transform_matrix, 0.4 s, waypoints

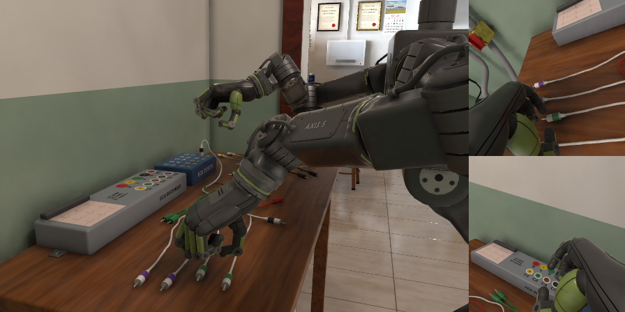R 472 56 195, 24 51 -83, 93 13 35, 17, tips 17 23 107, 17 68 108, 6 43 75, -10 40 66, -21 39 60. L 348 363 29, 4 -7 -100, -88 -48 0, 13, tips 18 -27 106, 18 -67 107, 6 -44 74, -10 -41 66, -22 -39 60. Base. Camera 133 888 333, 31 -92 -23, -95 -32 1
right matrix: -0.286 0.926 0.245 0.472 0.852 0.129 0.508 0.056 0.439 0.354 -0.826 0.195; gripper: 0.017; thumb: 0.017 0.023 0.107; index: 0.017 0.068 0.108; middle: 0.006 0.043 0.075; ring: -0.010 0.040 0.066; little: -0.021 0.039 0.060
left matrix: 0.474 -0.880 0.035 0.348 -0.877 -0.476 -0.072 0.363 0.080 0.003 -0.997 0.029; gripper: 0.013; thumb: 0.018 -0.027 0.106; index: 0.018 -0.067 0.107; middle: 0.006 -0.044 0.074; ring: -0.010 -0.041 0.066; little: -0.022 -0.039 0.060
base: 0.000 0.000 0.000

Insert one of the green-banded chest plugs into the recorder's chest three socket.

right matrix: -0.261 0.927 0.269 0.457 0.816 0.063 0.575 0.088 0.516 0.369 -0.773 0.201; gripper: 0.013; thumb: 0.017 0.027 0.107; index: 0.018 0.066 0.107; little: -0.021 0.039 0.059
left matrix: 0.474 -0.880 0.035 0.348 -0.877 -0.475 -0.072 0.363 0.080 0.003 -0.997 0.028; thumb: 0.017 -0.027 0.107; ring: -0.010 -0.041 0.065; little: -0.021 -0.040 0.059
